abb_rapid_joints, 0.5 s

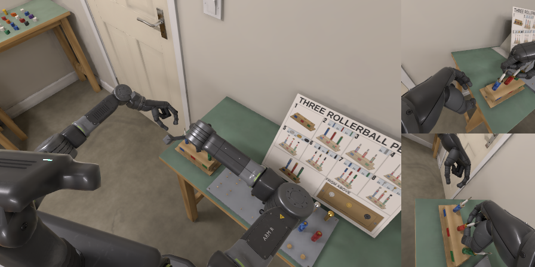R joints 73 30 -73 101 45 -73 46, 541 -50 71, 2 -2 -100, 92 39 1, 5, tips 17 31 106, 19 59 108, 7 44 68, -10 42 60, -22 40 55. L joints 67 25 -54 51 104 -64 -11, 614 90 59, -37 -56 -74, -84 54 1, 30, tips 15 -25 124, 23 -69 125, 6 -69 125, -10 -40 66, -21 -39 60. Torso joints 244. Base. Camera 17 -259 868, 57 21 -79, 29 -96 -5
T_ROB_R: MoveAbsJ [73.1,29.7,-73.3,100.6,45.2,-72.5,45.6], vmax, fine, tool0;
T_ROB_R: g_MoveTo 5.2;
T_ROB_R: Set_thumb [16.9,31.4,106.3];
T_ROB_R: Set_index [18.5,59.2,107.8];
T_ROB_R: Set_middle [6.7,44.0,67.6];
T_ROB_R: Set_ring [-10.1,41.7,60.2];
T_ROB_R: Set_little [-21.9,40.1,54.6];
T_ROB_L: MoveAbsJ [67.2,24.5,-53.9,51.4,103.7,-64.4,-10.8], vmax, fine, tool0;
T_ROB_L: g_MoveTo 29.8;
T_ROB_L: Set_thumb [15.0,-24.5,123.9];
T_ROB_L: Set_index [23.3,-69.3,125.1];
T_ROB_L: Set_middle [5.8,-69.4,124.8];
T_ROB_L: Set_ring [-9.9,-40.2,66.4];
T_ROB_L: Set_little [-21.0,-39.3,59.9];
Set_torso [244.0];
Set_base [0.0,0.0,0.0];

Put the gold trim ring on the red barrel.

T_ROB_R: MoveAbsJ [73.6,29.0,-73.1,100.7,44.4,-75.1,48.1], vmax, fine, tool0;
T_ROB_R: g_MoveTo 9.0;
T_ROB_R: Set_thumb [16.9,28.1,106.5];
T_ROB_R: Set_index [18.3,62.0,107.4];
T_ROB_R: Set_middle [6.7,44.0,67.3];
T_ROB_R: Set_ring [-10.2,41.7,59.8];
T_ROB_R: Set_little [-21.5,40.1,54.6];
T_ROB_L: g_MoveTo 30.2;
T_ROB_L: Set_thumb [15.2,-24.3,123.9];
T_ROB_L: Set_index [23.5,-69.3,125.0];
T_ROB_L: Set_middle [5.8,-69.5,124.9];
T_ROB_L: Set_ring [-9.9,-40.2,66.5];
T_ROB_L: Set_little [-21.6,-39.3,60.1];
Set_base [-0.1,-0.1,0.0];
